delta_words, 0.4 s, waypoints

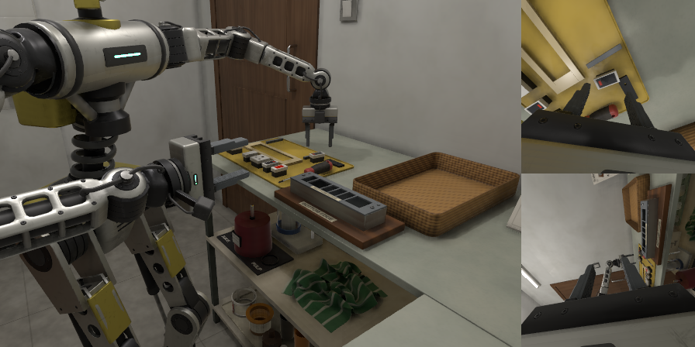R -40 217 608, 74 0 67, 0 100 0, 48. L 188 372 1187, 1 100 0, 99 -1 -16, 62. Base. Camera 1246, -1 37 93, 100 2 0

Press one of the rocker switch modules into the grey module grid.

R right 0 tipaway 0 L left 1 down 3 away 11 ccw 30 tipleft 1 B500500500
